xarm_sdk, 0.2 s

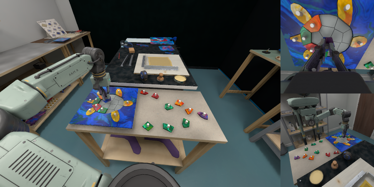R 663 249 75, 0 -1 -100, 8 -100 1, 10. Base. Camera 240 8 495, 74 6 -67, 9 -100 0
arm.set_servo_cartesian([663.0, 248.9, 75.0, 179.5, 0.0, 4.8])
arm.set_gripper_position(69)
base.move(0.0, 0.0, 0.0)

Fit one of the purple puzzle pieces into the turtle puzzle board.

arm.set_servo_cartesian([667.3, 280.4, 73.0, 180.0, 0.0, 14.8])
arm.set_gripper_position(53)
